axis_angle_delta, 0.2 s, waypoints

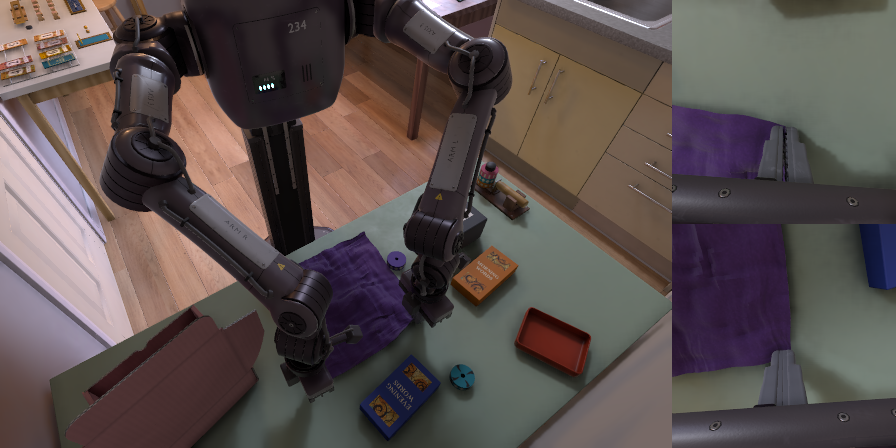R 590 -148 24, -1 0 -100, 100 8 -1, 0. L 552 113 13, -2 0 -100, 99 11 -2, 2. Base. Camera 847 -184 805, -59 23 -77, 40 92 -3

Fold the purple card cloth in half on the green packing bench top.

right position: -0.1 0.5 0.8; rotation: -0.16 0.34 0.93 0.7; gripper: 4.0
left position: -0.1 0.1 -0.4; rotation: -0.85 -0.52 0.08 0.6; gripper: 0.3
base: 0.0 0.0 0.0
